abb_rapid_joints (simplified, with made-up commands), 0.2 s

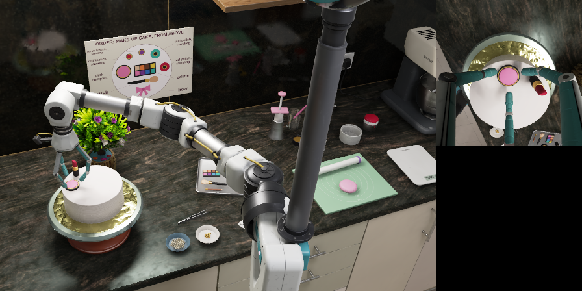R joints 86 56 -71 56 -101 102 -68, 616 -487 1189, 0 0 -100, -40 -92 -1, 53, tips 0 -33 199, 29 16 199, -28 16 199. Torso joints 531. Base. Camera 245 844 2395, -7 -78 -62, -100 5 5
MoveAbsJ [86.3,56.0,-70.6,55.6,-101.2,101.8,-68.3], v10, fine, tool0;
g_MoveTo 53.1;
Set_thumb [0.0,-33.3,199.2];
Set_index [28.6,16.4,199.0];
Set_middle [-28.3,16.3,199.2];
Set_torso [531.2];
Set_base [0.0,0.0,0.0];

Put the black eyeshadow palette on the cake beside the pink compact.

MoveAbsJ [91.5,54.5,-70.6,53.6,-102.6,106.9,-69.1], v200, fine, tool0;
g_MoveTo 53.5;
Set_thumb [0.0,-33.4,199.2];
Set_index [28.8,16.5,199.0];
Set_middle [-27.7,15.8,199.2];
Set_base [0.0,0.1,0.0];
